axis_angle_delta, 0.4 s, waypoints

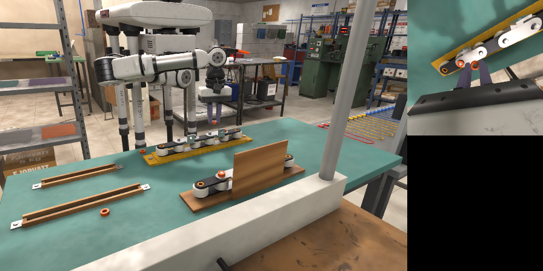R 566 -38 105, 0 0 -100, -34 -94 0, 19. Base. Camera 1245 -577 399, -75 54 -38, 58 81 2

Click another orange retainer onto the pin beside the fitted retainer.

position: 0.3 -2.1 -1.5; rotation: -0.02 0.64 -0.77 0.5; gripper: 0.0
base: 0.0 0.0 0.0
